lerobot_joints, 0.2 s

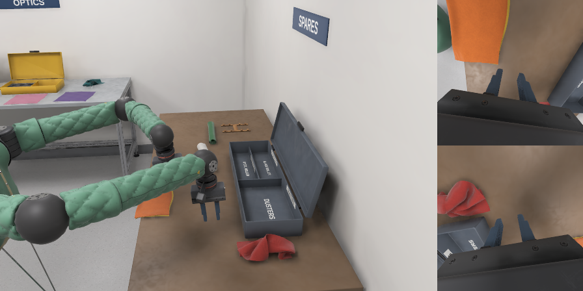R joints 107 32 -107 79 102 -81 -44, 942 -170 921, 9 1 -100, -100 1 -9, 33. L joints 96 32 -87 100 89 -92 -22, 798 44 929, 13 0 -99, 99 -1 13, 33. Torso joints 494. Base. Camera 928 -1254 1686, 4 91 -42, 100 -5 -2
{"right_j1.pos": 107.0, "right_j2.pos": 31.7, "right_j3.pos": -107.2, "right_j4.pos": 79.3, "right_j5.pos": 101.7, "right_j6.pos": -80.5, "right_j7.pos": -44.2, "right_grip.pos": 30, "left_j1.pos": 96.3, "left_j2.pos": 31.8, "left_j3.pos": -87.3, "left_j4.pos": 100.5, "left_j5.pos": 88.9, "left_j6.pos": -91.9, "left_j7.pos": -21.9, "left_grip.pos": 30, "t1.pos": 494.0, "forward.pos": 0.0, "left.pos": 0.0, "turn_left.pos": 0.0}

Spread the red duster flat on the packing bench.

{"right_j1.pos": 105.0, "right_j2.pos": 27.2, "right_j3.pos": -106.9, "right_j4.pos": 68.1, "right_j5.pos": 104.1, "right_j6.pos": -83.6, "right_j7.pos": -50.8, "right_grip.pos": 30, "left_j1.pos": 96.4, "left_j2.pos": 27.2, "left_j3.pos": -86.9, "left_j4.pos": 93.5, "left_j5.pos": 92.4, "left_j6.pos": -94.1, "left_j7.pos": -24.2, "left_grip.pos": 30, "t1.pos": 494.4, "forward.pos": 0.0, "left.pos": 0.0, "turn_left.pos": 0.0}
